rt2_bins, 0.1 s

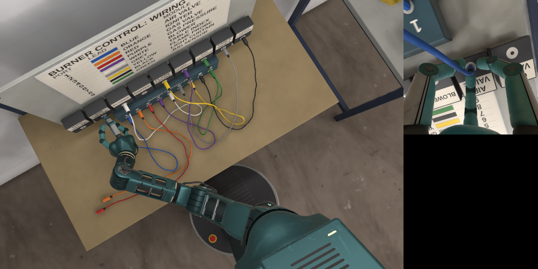R 595 262 169, 95 11 -31, 16 66 74, 21, tips 0 -18 153, 17 10 152, -16 9 152. Base. Camera 269 62 1281, 11 -6 -99, -51 -86 0

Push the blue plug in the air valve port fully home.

0 128 128 128 128 128 128 231 128 130 128 127 127 128 128 128 128 128 128 128
